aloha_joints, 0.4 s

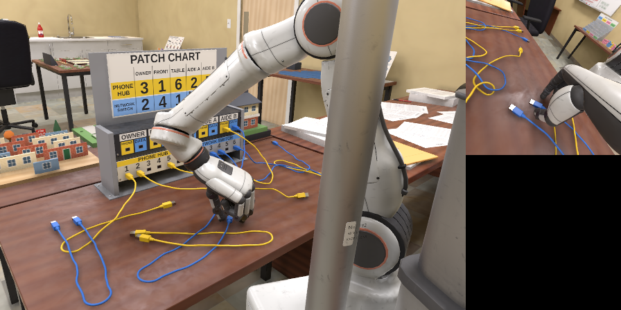R joints -42 12 119 -54 98 139, 407 153 22, 18 -8 -98, -38 -93 0, 16, tips 21 40 177, 22 92 178, 8 62 105, -14 57 94, -30 55 85. Torso joints 330. Base. Camera -389 388 508, 90 -26 -36, -27 -96 2
[-0.741, 0.205, 2.069, -0.939, 1.715, 2.423, 0.12, 0.021, 0.040, 0.177, 0.022, 0.092, 0.178, 0.008, 0.062, 0.105, -0.014, 0.057, 0.094, -0.030, 0.055, 0.085, 0.330, 0.000, 0.000, 0.000]

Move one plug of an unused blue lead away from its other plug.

[-0.740, 0.212, 2.071, -0.936, 1.704, 2.431, 0.06, 0.021, 0.045, 0.177, 0.023, 0.086, 0.178, 0.009, 0.062, 0.106, -0.014, 0.057, 0.095, -0.029, 0.055, 0.085, 0.330, 0.000, 0.000, 0.000]
